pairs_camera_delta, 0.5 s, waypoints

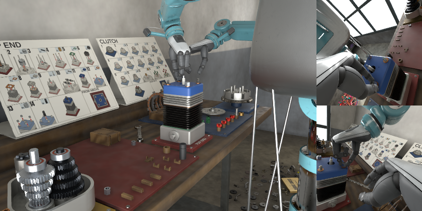R 135 -132 1097, -13 95 -27, -98 -16 -9, 21, tips 15 29 125, 21 65 125, 4 65 125. L 70 -98 986, 2 97 23, -42 -20 89, 1, tips 16 -35 124, 16 -57 126, 6 -44 63. Base. Camera 340, -1 -97 -23

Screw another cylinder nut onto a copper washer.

R: position x=+0 y=+0 z=+0 grip=-1 thumb thumb_x=+1 thumb_y=+1 thumb_z=+0 index index_x=+0 index_y=+0 index_z=+0 middle middle_x=+0 middle_y=+0 middle_z=+0 | L: position x=-1 y=+1 z=+1 rotation rx=-0.3 ry=-31.9 rz=-7.2 grip=+5 thumb thumb_x=+1 thumb_y=+4 thumb_z=+0 index index_x=+0 index_y=-4 index_z=+0 middle middle_x=+0 middle_y=+1 middle_z=+1 | base forward=+0 left=+0 turn_left=+0.0
